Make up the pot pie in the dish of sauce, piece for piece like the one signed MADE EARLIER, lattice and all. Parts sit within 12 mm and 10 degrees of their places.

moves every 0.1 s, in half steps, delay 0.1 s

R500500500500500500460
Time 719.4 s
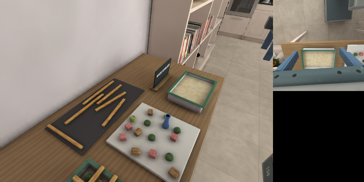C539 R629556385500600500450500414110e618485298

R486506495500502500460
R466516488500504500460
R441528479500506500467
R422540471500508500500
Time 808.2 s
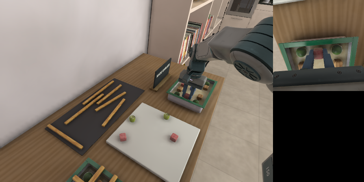C539 R572621394500600500419500558022e565525315

R500506500500500503507
hold
R500500500500500500500
hold
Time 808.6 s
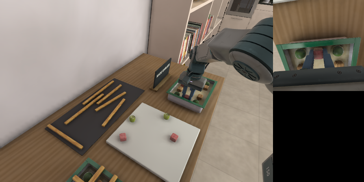C539 R572622394500600500419500558022e565525315

hold
hold
hold
hold
R502476499e500494490
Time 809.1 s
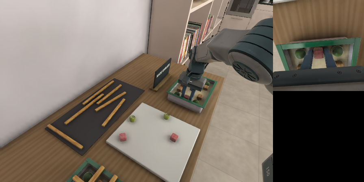C539 R571622394500600500419500558029e565525315

R496452495
R474444480500492500500
R451454462500484500505
R429474446500478500500
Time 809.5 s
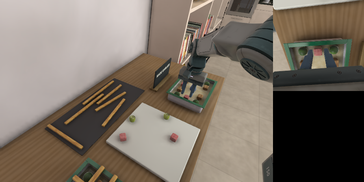C539 R566612390500600500416500554034e565520309

R417496438500474500500
R413506436500470500500e482500443
R412508434500470500500
R412508434500472500500
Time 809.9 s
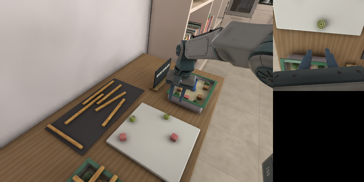C539 R548612377500600500406500535034e562520297

R413506433500472500500
R414506435500470500500
R412506434500470500500e486514458
R412506434500472500500e484518462
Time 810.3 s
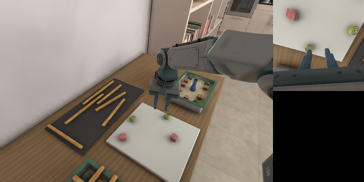C539 R529613363500600501401500514034e560521288

R413508433498472501500e486518465
R414508435498472501500
R413508436500472500500
R414508435500472500500
